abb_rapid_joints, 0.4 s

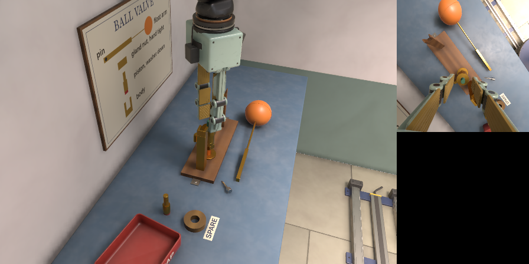R joints 33 49 83 0 48 102, 782 -486 145, -1 0 -100, -71 71 1, 51. Torso joints 163. Camera 596 175 645, 24 -74 -63, -95 -32 2
MoveAbsJ [32.9,48.8,83.3,-0.1,48.3,102.2], vmax, fine, tool0;
g_MoveTo 51.3;
Set_torso [163.4];

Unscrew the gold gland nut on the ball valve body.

MoveAbsJ [32.9,49.1,83.6,0.1,47.7,101.9], vmax, fine, tool0;
